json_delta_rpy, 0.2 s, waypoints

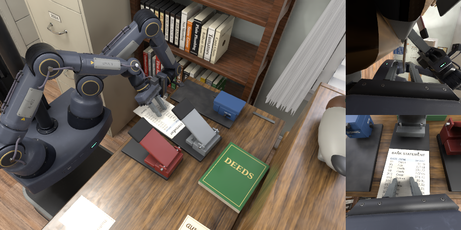R 365 298 31, 63 6 -77, 9 -100 0, 33. L 275 343 15, 13 -99 0, 0 0 100, 33. Camera 790 -311 907, -33 55 -77, 83 56 4

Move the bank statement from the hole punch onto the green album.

{"right": {"position": {"x": -7.5, "y": 0.7, "z": -3.7}, "rotation": {"roll": -0.2, "pitch": 0.6, "yaw": 0.0}}, "left": {"position": {"x": 0.1, "y": 0.1, "z": 0.0}}}
